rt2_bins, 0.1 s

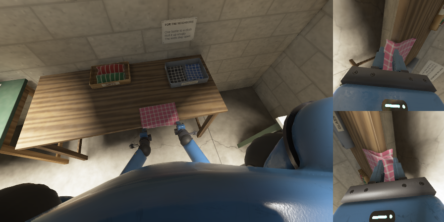R 452 -173 15, 75 0 -66, -66 0 -75, 28. L 447 82 14, 75 0 -66, 66 0 75, 26. Base. Camera 95 -13 932, 47 -9 -88, -19 -98 0

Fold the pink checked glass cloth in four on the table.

0 122 128 129 128 129 128 171 123 128 129 128 128 128 176 128 128 128
